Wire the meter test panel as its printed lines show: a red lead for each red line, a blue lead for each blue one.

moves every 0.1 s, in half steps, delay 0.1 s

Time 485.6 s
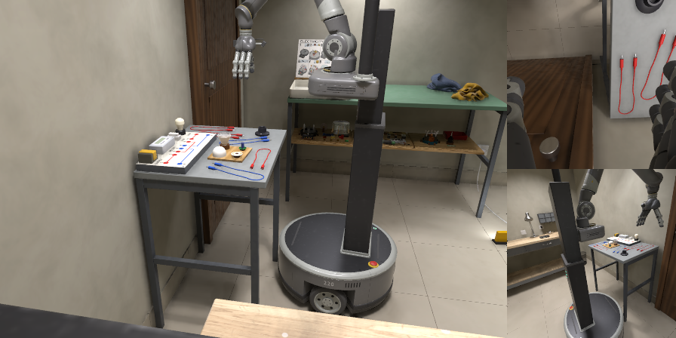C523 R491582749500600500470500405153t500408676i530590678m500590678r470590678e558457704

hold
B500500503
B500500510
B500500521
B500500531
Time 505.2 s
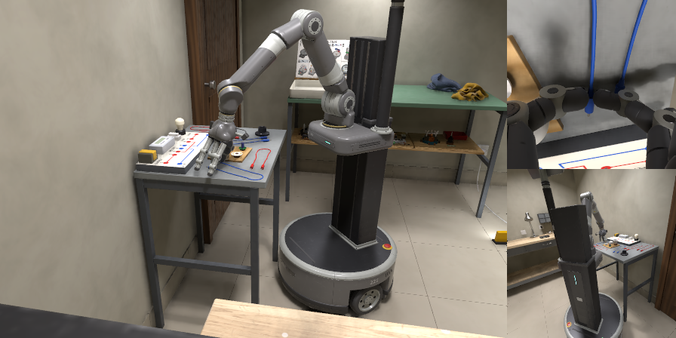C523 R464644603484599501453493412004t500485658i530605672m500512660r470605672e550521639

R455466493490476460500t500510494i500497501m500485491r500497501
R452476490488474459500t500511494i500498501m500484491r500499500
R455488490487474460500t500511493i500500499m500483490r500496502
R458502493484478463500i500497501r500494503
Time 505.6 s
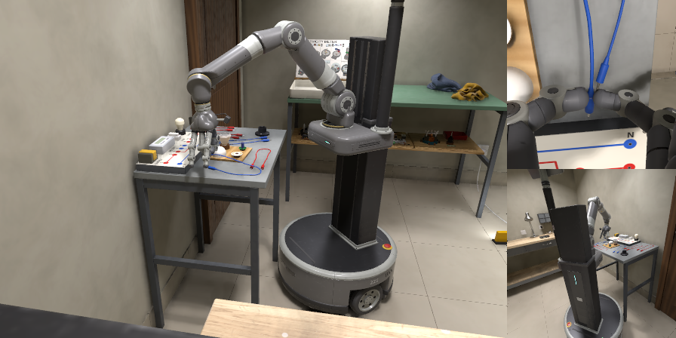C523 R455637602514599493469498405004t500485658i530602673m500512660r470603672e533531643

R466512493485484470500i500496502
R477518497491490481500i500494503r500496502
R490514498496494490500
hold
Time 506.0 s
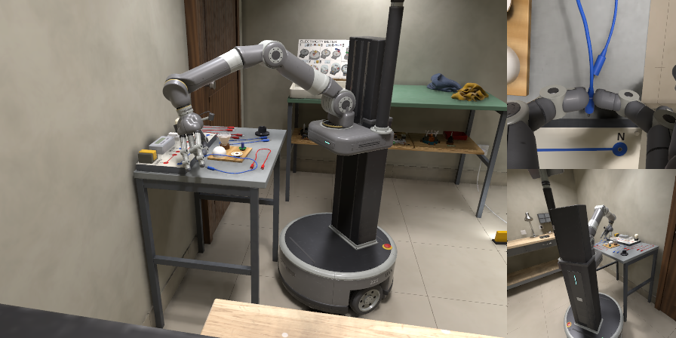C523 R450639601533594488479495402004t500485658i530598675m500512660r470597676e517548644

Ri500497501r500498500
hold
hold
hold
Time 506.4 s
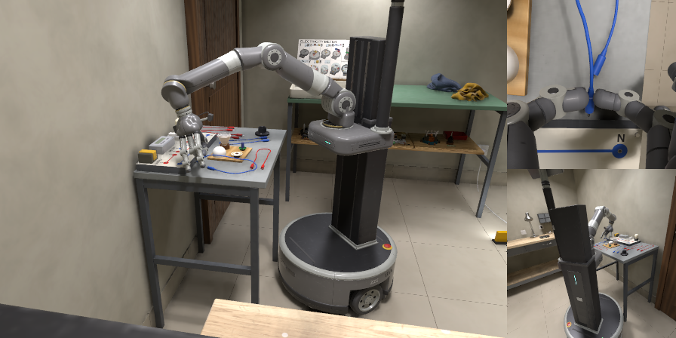C523 R449640600534593488480495402004t500485658i530594676m500512660r470594676e515550644

hold
hold
R496500498
R490500498
R486500500
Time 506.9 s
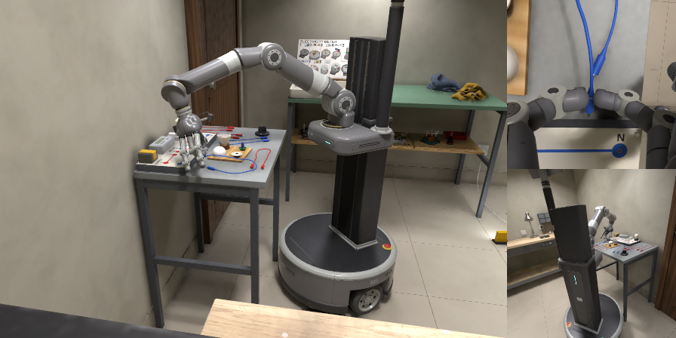C523 R449640600534593488480494402004t500485658i530594676m500512660r470594676e515551643

R483498502500500503500
R487494504501500510500
R490486504504502518500t500508496m500488494r500500501
R490482504505502523500t500507496m500490495
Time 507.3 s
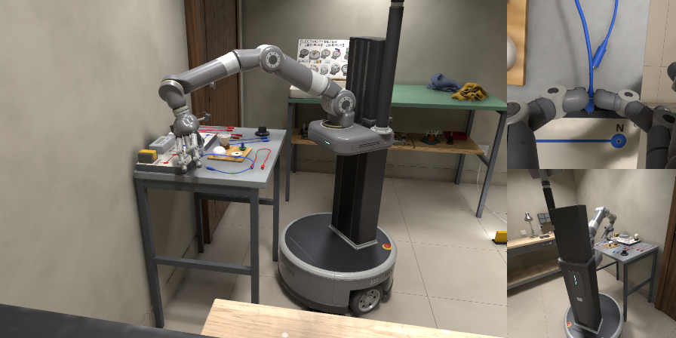C523 R446639601529595489480494402004t500485658i530594676m500512660r470594676e516549643

R487484504505500526500t500506497m500492496
R486488505505500526500t500505497r500499500
R487488504505502526500m500491495
R484492504505502526500
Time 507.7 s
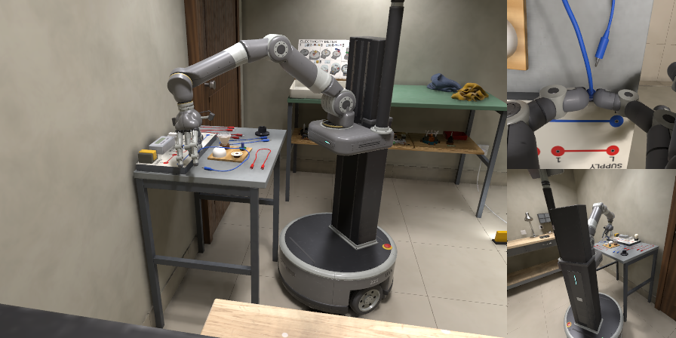C523 R443636602513599492480494402004t500485658i530594676m500512661r470594677e522542643

R482494504505502528500t500506496m500490494r500501499
R482496504505500528500t500507495m500488493
R484496504505500523500t500508495m500487492r500501500
R490498501502500514500t500509495m500485491
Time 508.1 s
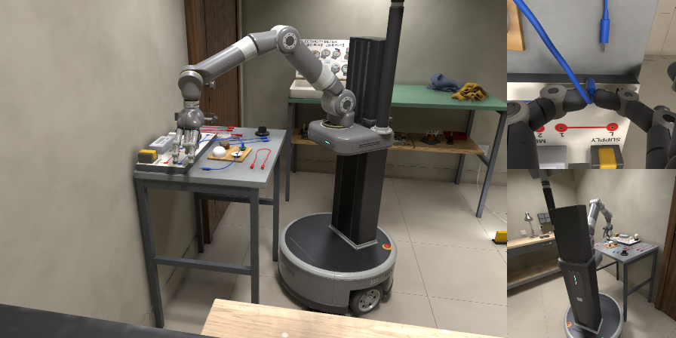C523 R438635603493600496480494402004t500485658i530594676m500512661r470594676e530534642

Rt500507496m500489494r500499501
Rt500505497m500491495
Rr500499500
hold
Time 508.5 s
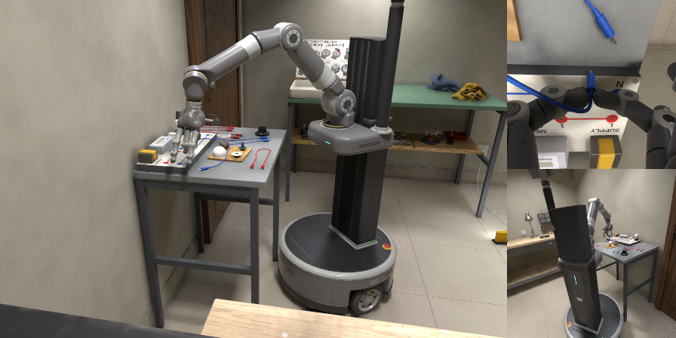C523 R437635603486599497480494402004t500485658i530594676m500512661r470594677e532532642

hold
hold
R500502503
hold
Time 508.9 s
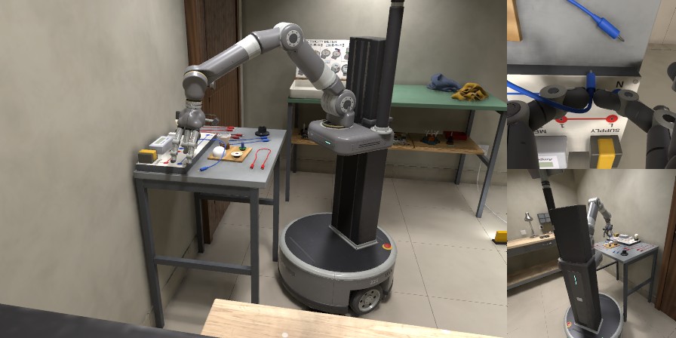C523 R437635603486599497480494402004t500485658i530594676m500512661r470594677e532532642

hold
hold
R503496500t500508496i500503499m500488493r500503499
R504492499t500510495i500502499m500484491
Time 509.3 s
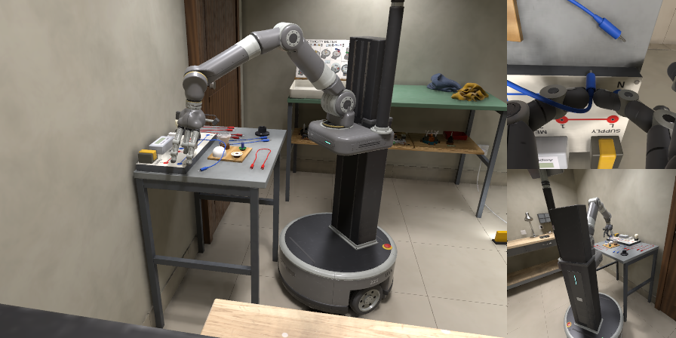C523 R437635603486599497480494402004t500485658i530594676m500512661r470594676e532532642

R501486501t500510494r500501500
R497480508i500499500m500484490
R489468524503502500500
R481456541
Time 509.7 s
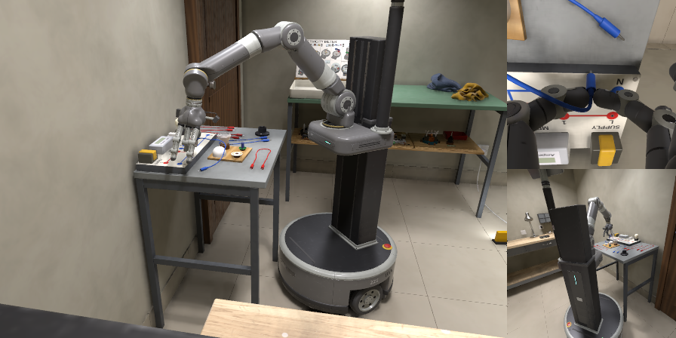C523 R437632604486599497480494402004t500485659i530596676m500512661r470596676e533531643

R470452561503500500500
R463456577504500502500
R458472587504500502500t500511493m500482489r500499500
R458490587504500502500i500499501
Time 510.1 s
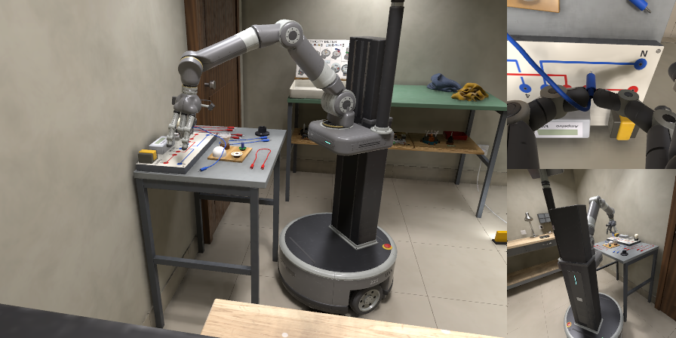C523 R430621619485599500480497402004t500485659i530595676m500512661r470595676e531530649

R463510577504500502500t500510494m500483490
R472524560504500502500
R481534541
R489538524
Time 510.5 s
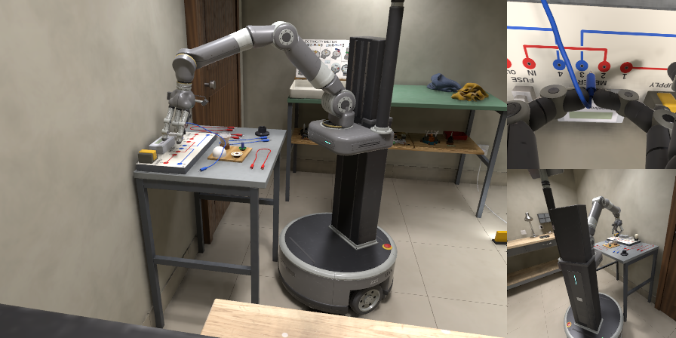C523 R423623634485599502480499402004t500485659i530594677m500512661r470594676e528532653

R496530510
R499518501
R500508500
hold
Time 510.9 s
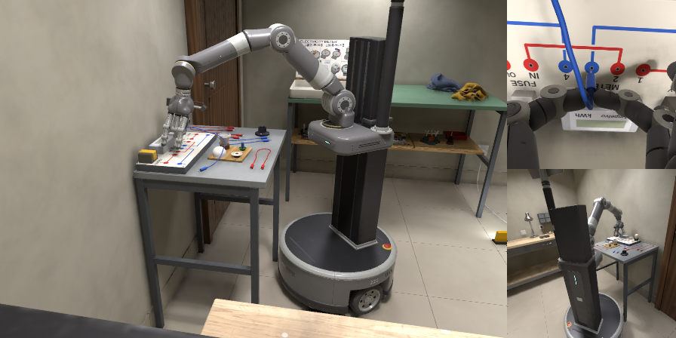C523 R422630637484599503480500402004t500485659i530594677m500512661r470594676e526534654

hold
hold
hold
R501500499500500503500
R501502499
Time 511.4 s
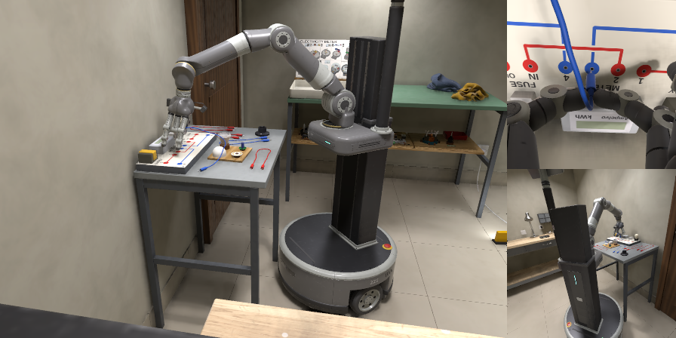C523 R422630637484599503480500402004t500485659i530594677m500512661r470594676e526534654

R501502499498500504500
R501504499498500504500
R503506500
R500508500
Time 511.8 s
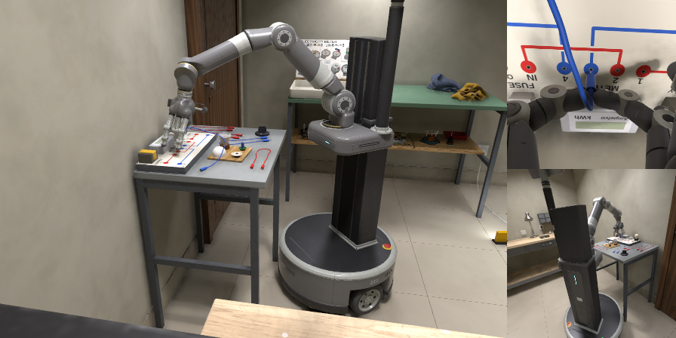C523 R422631637481598502480498402004t500485659i530594677m500512661r470594676e527533654

R500510500
R500510500
hold
Rt500511493i500501499m500482489
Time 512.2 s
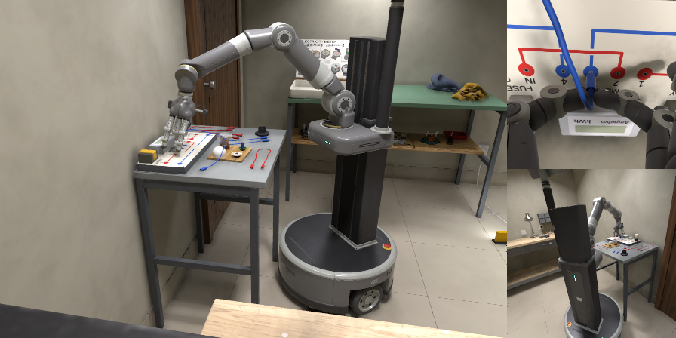C523 R422633637481598502480498402004t500485659i530594677m500512661r470594676e527533654

Rt500513492m500479487
Rt500515490m500476484
Rt500517489m500474481
R500504500t500519487m500470478
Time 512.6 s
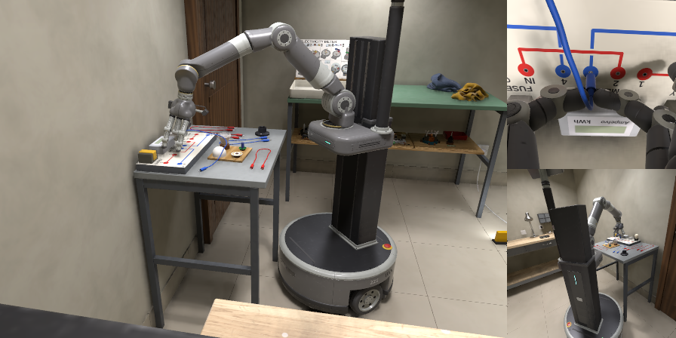C523 R422633637481598502480498402004t500485659i530595676m500512661r470594676e527533654

R500508500t500520486m500469476
R500514500
R500518500
R501520501
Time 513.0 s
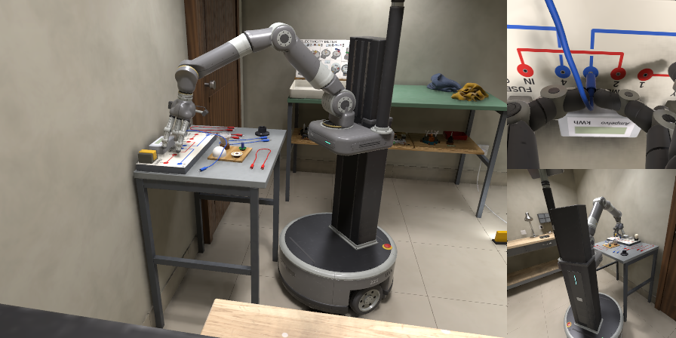C523 R422634637481598502480498402004t500485658i530595676m500512661r470594676e526533654

R501520501
R500524500
R500528500
R501530499
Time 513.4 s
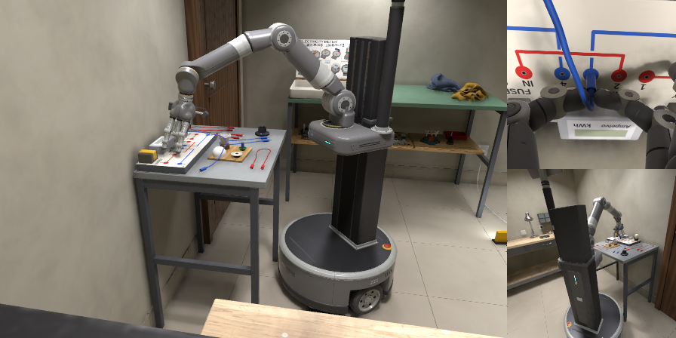C523 R422634637480598502480498402004t500486658i530595676m500512661r470594676e526534654

R500526500
hold
hold
hold
R501508501500500500500t500518488i500503499m500471480r500503499
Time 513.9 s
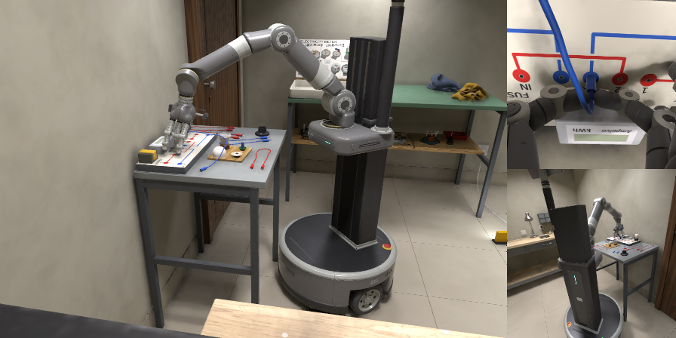C523 R422636637481598502480498402004t500485658i530595676m500512661r470594676e526534654

R500500503t500509493i500513493m500484489r500514493
R500500503t500497498i500521488m500501497r500521488
R500498503t500493500i500522486m500507499
R501490501t500492500i500518487m500508500r500516489
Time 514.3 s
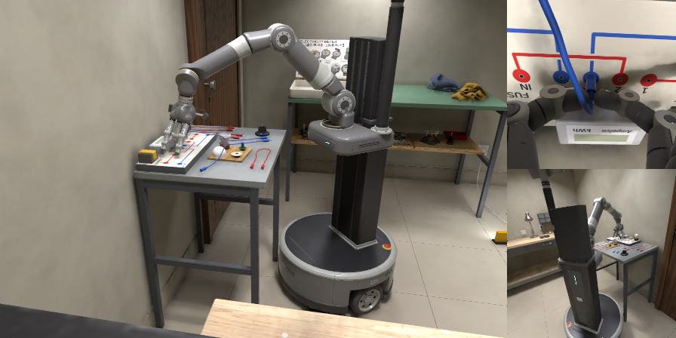C523 R422636637481598502480498402005t500484657i530611667m500513659r470610668e526534654

R500478500r500512490
R500460500t500498500r500508493
R501444499m500501500
R509436492499502501500m500499500
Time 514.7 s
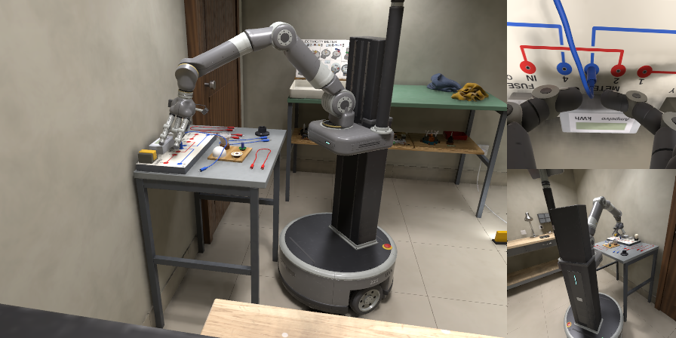C523 R422630637480598502480498402019t500478658i530624657m500520660r470624658e527532654

R517440481499504501500m500499500
R535456464499508501500
R549474448499512501500
R567490431496516501500
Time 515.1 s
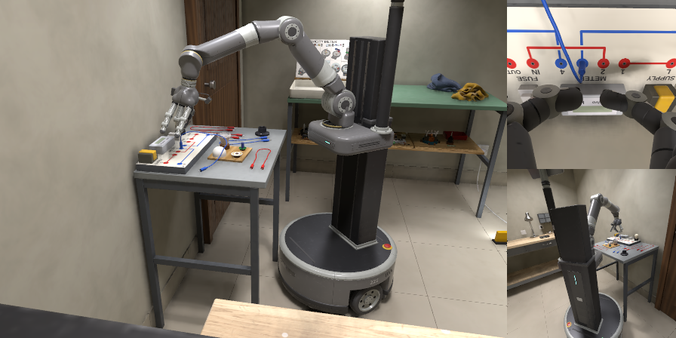C523 R429618629479598502474496404018t500478658i530624657m500519660r470624657e536525652

R577506419494518503500
R581522414494518503500
R581538414496518501500
R578556420496518501500
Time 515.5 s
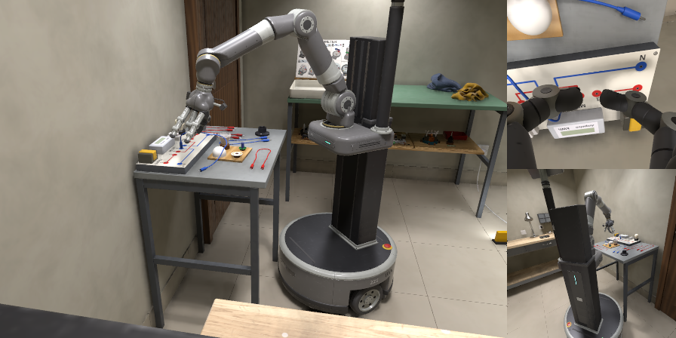C523 R444621613477597501462492408018t500478658i530625657m500519660r470624657e545521648

R573568425494518503500
R557564441496514501500
R542554457497508500500e509508469
R525540477497504500500
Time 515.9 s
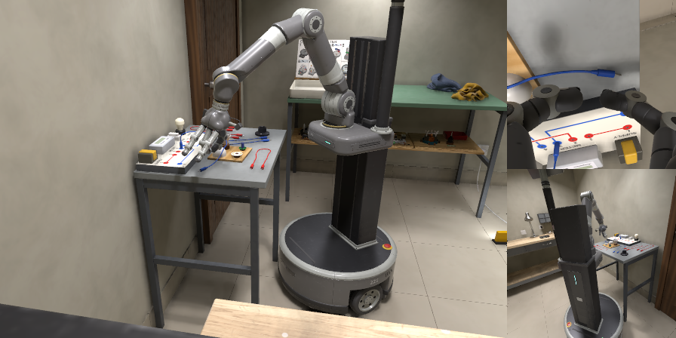C523 R459635598476597501452489413018t500478658i530625657m500519660r470624657e551520641

R512524489
R501510499
hold
hold
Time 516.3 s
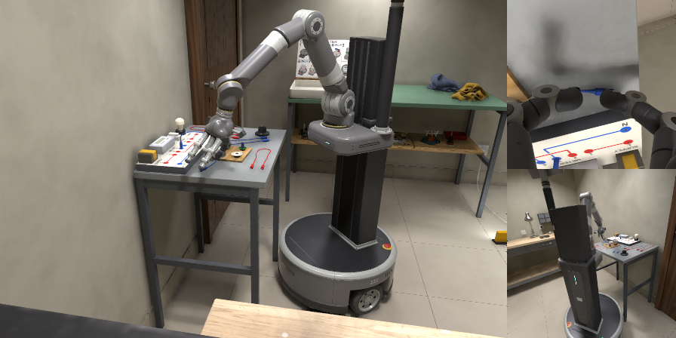C523 R461639595476597500451488414018t500478658i530625657m500519660r470624657e551521638

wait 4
R499498499
hold
hold
hold
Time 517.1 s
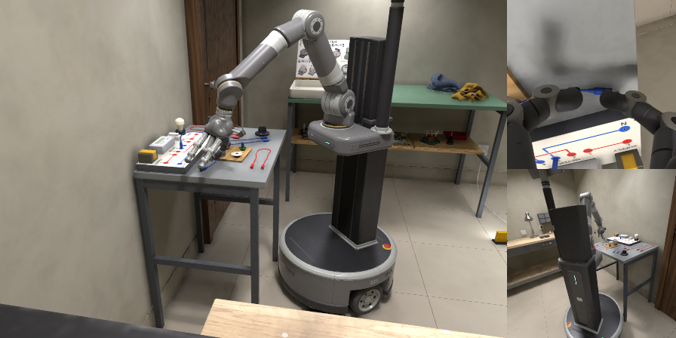C523 R461639595476597500451488414018t500478658i530625657m500519660r470624657e551521638

R500500500500496500500
R499500501501488499500
R494498503502472496500
R489500503502460496500
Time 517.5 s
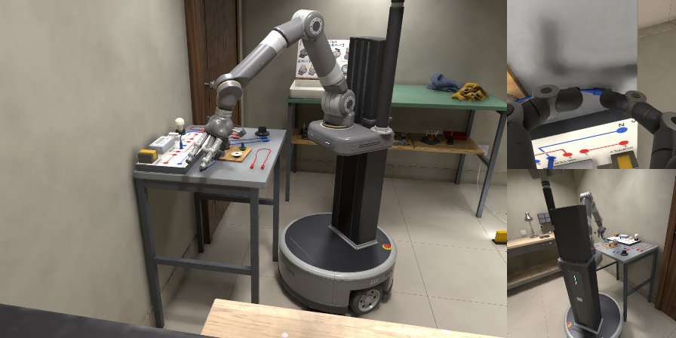C523 R461639595476597499457489410018t500478658i530625657m500519660r470624657e550521639

R486500505502448496500
R484500504500436494500
R483500505499430496500
R483500505497430497500
